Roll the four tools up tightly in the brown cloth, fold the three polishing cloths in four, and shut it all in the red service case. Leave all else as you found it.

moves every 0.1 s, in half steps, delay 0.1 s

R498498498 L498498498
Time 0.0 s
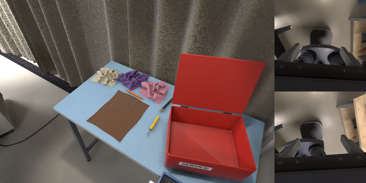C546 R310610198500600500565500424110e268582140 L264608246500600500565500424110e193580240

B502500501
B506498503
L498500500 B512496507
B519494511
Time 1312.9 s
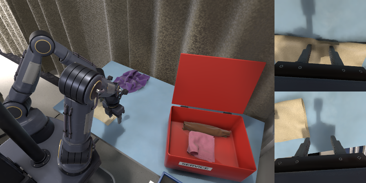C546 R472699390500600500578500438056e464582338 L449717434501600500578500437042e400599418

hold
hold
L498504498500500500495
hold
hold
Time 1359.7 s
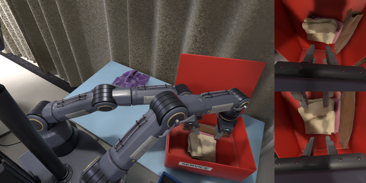C546 R596683358499600493524507597029e525605334 L575682363544588482527507596029e471627365

R495502497500500500497 L484486499502502498500
R493506495 L473476495502504498500
R490510492498500500500 L462466492502506500500
R490512490 L452460494504508499500e464446482
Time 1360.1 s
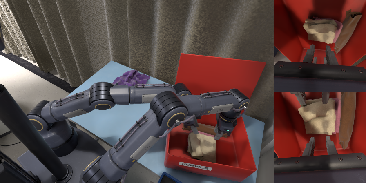C546 R595685357498600493524507597026e525605333 L571679362544588482528506596029e466619363

R488514488498500500497 L446454495504508499500
R488516488498500500500 L444450494504508499500
R488518488 L444450494504510499500
R490516488498498500500 L444452494504510499500
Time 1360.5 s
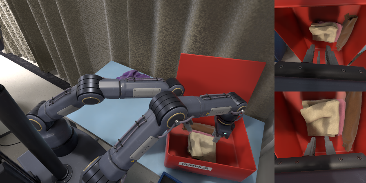C546 R594688355498600492524508597023e525604333 L562671361544588481533503594029e459610361

R487516486 L443454498504512499503
R486518488498500500500 L441460508504516499500
R484520489496500501497 L437466521502522500500
R480522489 L434476538502528500500
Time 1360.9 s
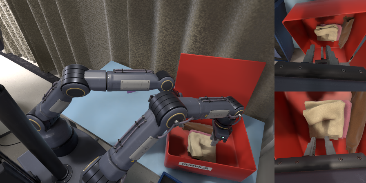C546 R591692352497599490523510597023e524604333 L550661361543588479543500590032e446597362

R478524490 L432484551500534500500
R476524490498500498500 L430488553500538500500
R478526490 L429490559500538500503
R476526490498500500500 L429490559500538500500
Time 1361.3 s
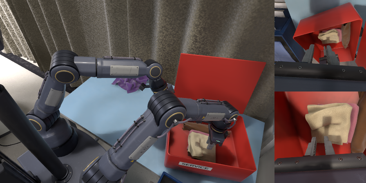C546 R587698350498599488523512597020e523603333 L536658371537588470564499577035e438591374

R478526488 L429492561500538502500
R478524490498500500500 L429494561504538501500
R480520491 L431500561506538501500
R485516495498500500500 L433504560510536500500
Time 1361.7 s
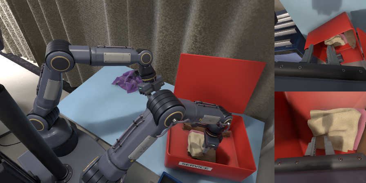C546 R583703348497599487523513596020e523602333 L522657384528589463582498557035e432589384

R489512496 L438510562516532499503
R493510497 L440516561520530499500
R496506499 L442520563522530498500e479492508
R496506501 L442522563524530500500
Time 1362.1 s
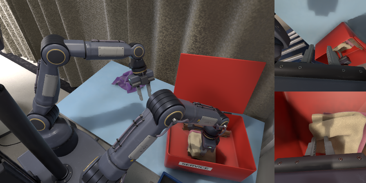C546 R582706347497599486523514596020e523603333 L511659395521592466592493539035e427587387

R496506499 L442522563526532499500
R496506499 L442520563524532498500
R496506499e500504510 L444520565524530498500
R496506499 L442520565524530498500
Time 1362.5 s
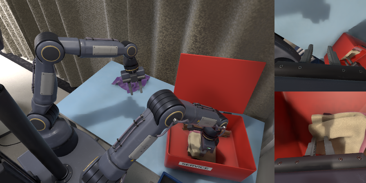C546 R582708347497599487523514596020e523603334 L499664409516597480598487513038e420585389

R496506499 L444520563524530498500
R494504501 L446520564522528498500
R494504501 L449524566520524500500
R492502501 L452528571516520501500
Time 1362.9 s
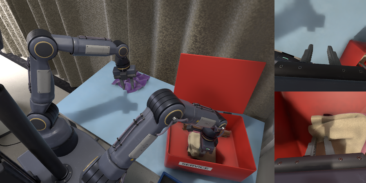C546 R581709347497599487523514596020e523604335 L488669423514599492598485490038e414584392

R490500500 L454530573511516502500
R488498502 L457532577505512505500
R486498502 L457536581503508508500
R486498502 L462536582503506508500
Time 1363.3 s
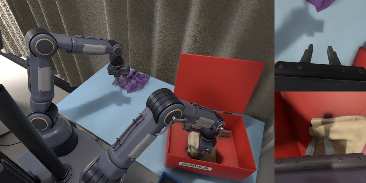C546 R579710347497599487523514596020e523603335 L479676438511599497597489479038e415586398

R488496500 L461536578503506506500
R488496500 L461534578503506506500
R486498500 L461536578503506506500
R486498502 L461536580503506506500
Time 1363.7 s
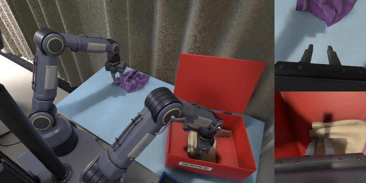C546 R577710348497599487523514596020e522602334 L472682452507600498597493475038e418589404

R486498502 L463534578501506506500
R486498502 L464532573501506506500
R490498500 L470526560503504504500
R494498499 L479518540503502504500
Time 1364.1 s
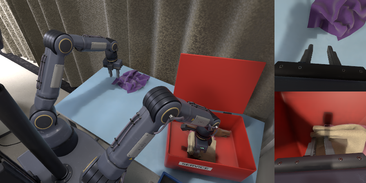C546 R575710349497599486523514596020e520601334 L464690470502600499595498470038e421597415

R494498499 L486510527502502502500
L492504512
hold
hold
